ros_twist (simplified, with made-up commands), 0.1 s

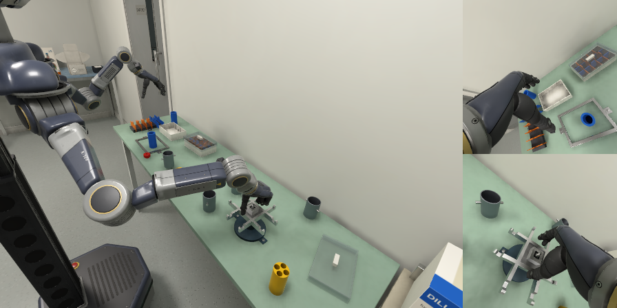R 536 -539 115, 1 3 -100, 100 1 1, 74, tips 15 2 126, 23 96 127, 6 86 125, -10 43 57, -22 42 51. L 546 301 292, 0 0 -100, -100 0 0, 96, tips 15 12 123, 21 -106 124, 4 -106 125, -13 -107 122, -28 -104 102. Base. Camera 100 -908 657, 56 65 -51, 77 -63 5

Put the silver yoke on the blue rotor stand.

right_twist: {linear: {x: -0.019, y: 0.107, z: 0.161}, angular: {x: 0.00, y: -0.01, z: -0.15}}
right_gripper: {position: 0.082}
right_thumb: {thumb_x: 0.000, thumb_y: -0.038, thumb_z: -0.008}
right_index: {index_x: -0.003, index_y: -0.010, index_z: -0.006}
right_middle: {middle_x: 0.000, middle_y: 0.112, middle_z: -0.001}
right_ring: {ring_x: 0.001, ring_y: -0.014, ring_z: 0.059}
right_little: {little_x: 0.001, little_y: -0.013, little_z: 0.048}
left_twist: {linear: {x: 0.000, y: 0.000, z: 0.000}, angular: {x: 0.00, y: 0.00, z: 0.00}}
left_gripper: {position: 0.096}
left_thumb: {thumb_x: 0.000, thumb_y: 0.000, thumb_z: 0.000}
left_index: {index_x: 0.000, index_y: 0.000, index_z: 0.000}
left_middle: {middle_x: 0.000, middle_y: 0.000, middle_z: 0.000}
left_ring: {ring_x: 0.000, ring_y: 0.000, ring_z: 0.000}
left_little: {little_x: 0.000, little_y: 0.000, little_z: 0.000}
cmd_vel: {linear: {x: 0.000, y: 0.000}, angular: {z: 0.00}}
